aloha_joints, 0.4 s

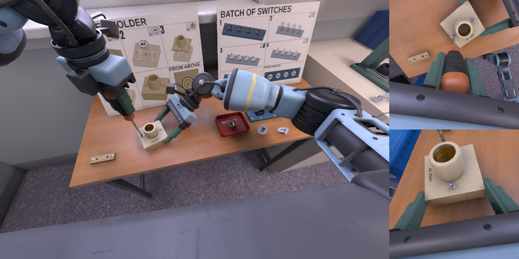R joints 108 20 -86 82 -55 56 -70, 495 72 26, -33 75 -57, 92 39 -1, 86. L joints 142 36 -89 111 -73 95 47, 465 137 184, -1 0 -100, -47 -88 0, 29. Torso joints 269. Camera 224 -9 426, 54 -7 -84, -13 -99 0
[2.478, 0.635, -1.559, 1.929, -1.281, 1.659, 0.822, 0.26, 1.879, 0.357, -1.505, 1.433, -0.964, 0.983, -1.215, 0.78, 0.269]

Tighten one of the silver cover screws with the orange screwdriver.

[2.418, 0.644, -1.490, 1.936, -1.316, 1.699, -0.116, 0.01, 1.884, 0.357, -1.504, 1.436, -0.964, 0.985, -1.211, 0.70, 0.267]
